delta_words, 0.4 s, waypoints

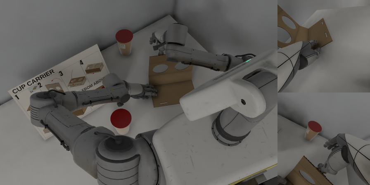R 84 959 742, 1 100 -5, -38 5 92, 66, tips 16 35 134, 25 115 134, 6 118 134, -12 118 130. L -24 1167 586, -4 100 0, -94 -4 -34, 40, tips 30 -104 101, 29 -155 104, 5 -165 110, -20 -156 105. Base. Camera 1162, -1 88 48, 100 1 0

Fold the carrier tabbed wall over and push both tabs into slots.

R right 17 down 8 near 94 tipnear 5 cw 5 tipright 2 close 1t501502499i500502499m500500500r500500499 L left 3 down 5 near 2 tipnear 2 cw 1 tipleft 3 close 14t500500500i500500500m501515513r500500499 B500500500
